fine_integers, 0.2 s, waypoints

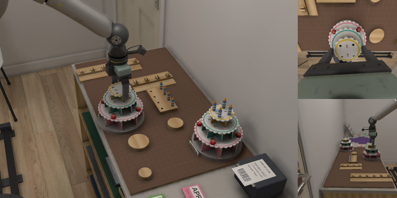R 598 -107 157, 1 1 -100, 8 -100 -1, 90. Base. Camera 268 -1200 1004, 30 73 -62, 93 -37 1
59788,-10662,15744,-31313,-1301,-93,9040,0,0,0

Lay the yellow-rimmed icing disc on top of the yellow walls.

59792,-10666,15740,-31407,-1171,-103,10173,5,27,1
